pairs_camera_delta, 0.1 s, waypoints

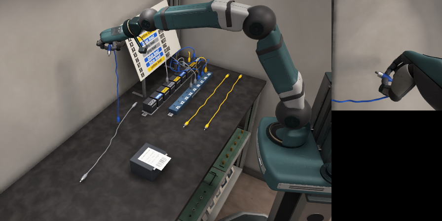R -222 -239 1194, -29 31 90, -96 -10 -27, 2, tips 17 33 107, 18 55 109, 6 45 63. Base. Camera 1027, 0 -77 -63

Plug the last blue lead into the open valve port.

position x=+0 y=-1 z=+0 grip=-2 thumb thumb_x=+0 thumb_y=+5 thumb_z=-4 index index_x=+2 index_y=-10 index_z=-6 middle middle_x=+0 middle_y=+0 middle_z=+0 | base forward=+0 left=+0 turn_left=+0.1
